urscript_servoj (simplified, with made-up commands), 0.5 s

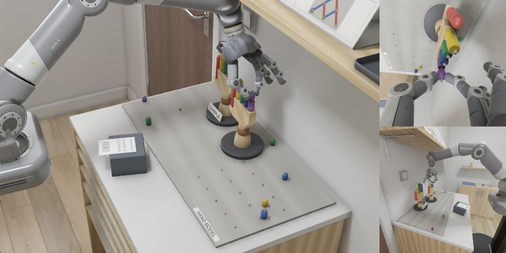R joints -24 47 -34 63 -20 76 -35, 786 -36 250, 17 -39 -91, 96 26 7, 10, tips 0 -21 175, 30 94 176, 0 13 178, -30 94 176. Torso joints 734. Base. Camera 100 -1262 1127, 30 75 -59, 93 -37 0
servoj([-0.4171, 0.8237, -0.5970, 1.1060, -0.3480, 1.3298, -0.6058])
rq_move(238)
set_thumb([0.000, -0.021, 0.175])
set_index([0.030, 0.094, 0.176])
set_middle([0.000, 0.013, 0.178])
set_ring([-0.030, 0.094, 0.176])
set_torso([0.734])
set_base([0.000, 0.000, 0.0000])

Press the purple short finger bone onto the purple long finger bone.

servoj([-0.4167, 0.8293, -0.5936, 1.1167, -0.3415, 1.3103, -0.5950])
rq_move(255)
set_thumb([0.000, 0.007, 0.162])
set_middle([0.000, -0.029, 0.152])
set_ring([-0.030, 0.095, 0.176])
set_base([0.000, 0.000, -0.0001])
